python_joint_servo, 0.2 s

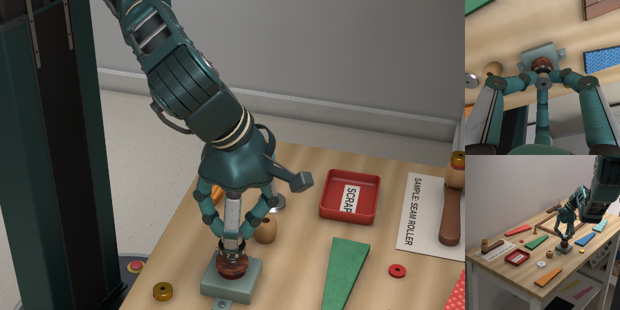R joints 41 36 55 37 -95 85, 484 -277 88, -2 -5 -100, -56 -83 5, 19, tips 0 -17 151, 17 10 152, -15 9 151. Torso joints 835. Base. Camera 853 -910 707, -42 72 -56, 86 50 0
arm.servo_j([0.720, 0.631, 0.953, 0.643, -1.650, 1.476])
arm.gripper.move(0.019)
arm.move_thumb(0.000, -0.017, 0.151)
arm.move_index(0.017, 0.010, 0.152)
arm.move_middle(-0.015, 0.009, 0.151)
torso.move(0.835)
base.move(0.000, 0.000, 0.000)

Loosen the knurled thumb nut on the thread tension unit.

arm.servo_j([0.682, 0.752, 0.739, 0.498, -1.836, 0.992])
arm.gripper.move(0.005)
arm.move_thumb(0.000, 0.010, 0.135)
arm.move_index(-0.017, -0.010, 0.125)
arm.move_middle(0.016, -0.009, 0.127)
